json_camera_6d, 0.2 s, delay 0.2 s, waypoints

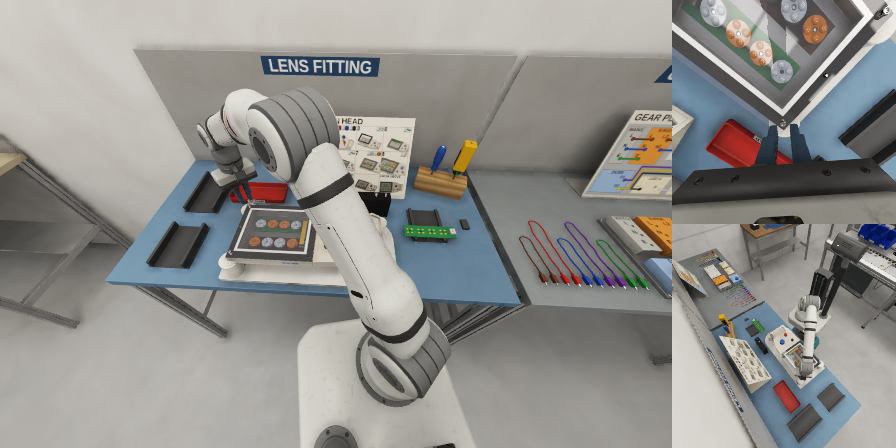R -295 -85 730, -1 63 78, -74 52 -42, 16. Base. Head -8 51. Camera 641, 0 -63 -78
{"arm": {"position": [-0.295, -0.085, 0.730], "rotation": [0.667, 0.583, -0.464, -0.745, 0.517, -0.422], "gripper": 0.016}, "base": [0.000, 0.000, 0.000], "head": [-0.141, 0.890]}

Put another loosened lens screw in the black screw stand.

{"arm": {"position": [-0.294, -0.073, 0.747], "rotation": [0.660, 0.590, -0.464, -0.751, 0.510, -0.420], "gripper": 0.016}, "base": [0.001, 0.000, 0.000], "head": [-0.140, 0.889]}
